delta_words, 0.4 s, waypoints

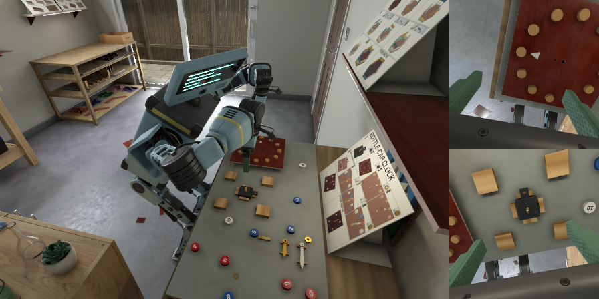R 79 561 709, -1 100 -1, -24 -1 -97, 110. L 168 572 1081, 0 100 1, -23 1 -97, 110. Base. Camera 1606, -1 59 81, 100 3 0

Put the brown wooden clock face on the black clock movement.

R left 1 away 1 tipaway 0 L left 1 away 1 tipaway 0 B505488500
